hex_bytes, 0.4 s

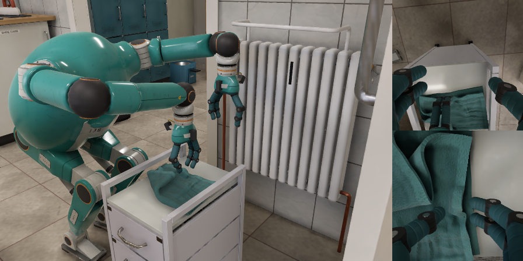R -46 530 940, -1 100 -1, 66 1 76, 31, tips 0 -24 145, 12 23 147, -12 23 147. L 90 404 1025, 0 100 0, 66 0 -75, 79, tips 0 49 145, 12 -47 147, -12 -47 147. Camera 1076, -1 40 92, 100 2 0

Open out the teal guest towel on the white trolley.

7FB7F78F8800800800D7F8008438008007AF8018007AF7FF8008008008008008005E9800800800800800800800800800
